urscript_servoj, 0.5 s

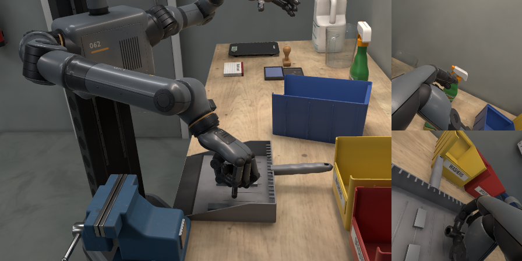R joints 94 39 -94 50 -88 43 -166, 772 -83 39, 12 -13 -98, 94 33 7, 0, tips 17 33 107, 25 54 109, 6 44 67, -13 40 59. L joints -46 71 81 129 -108 68 -72, 434 420 286, 82 -32 -47, -33 -94 5, 96, tips 17 13 122, 29 -106 123, 6 -107 125, -18 -107 121. Torso joints 577. Camera 1265 -525 541, -72 51 -48, 61 79 -8
servoj([1.6394, 0.6830, -1.6455, 0.8742, -1.5436, 0.7547, -2.9050]) # right
rq_move(255) # right
set_thumb([0.017, 0.033, 0.107]) # right
set_index([0.025, 0.054, 0.109]) # right
set_middle([0.006, 0.044, 0.067]) # right
set_ring([-0.013, 0.040, 0.059]) # right
servoj([-0.8050, 1.2441, 1.4219, 2.2600, -1.8832, 1.1834, -1.2629]) # left
rq_move(0) # left
set_thumb([0.017, 0.013, 0.122]) # left
set_index([0.029, -0.106, 0.123]) # left
set_middle([0.006, -0.107, 0.125]) # left
set_ring([-0.018, -0.107, 0.121]) # left
set_torso([0.577])

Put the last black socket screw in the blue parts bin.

servoj([1.6842, 0.7034, -1.6193, 0.8735, -1.5182, 0.8163, -2.9350]) # right
set_thumb([0.018, 0.039, 0.105]) # right
set_index([0.024, 0.049, 0.106]) # right
set_middle([0.006, 0.045, 0.063]) # right
set_ring([-0.013, 0.041, 0.058]) # right
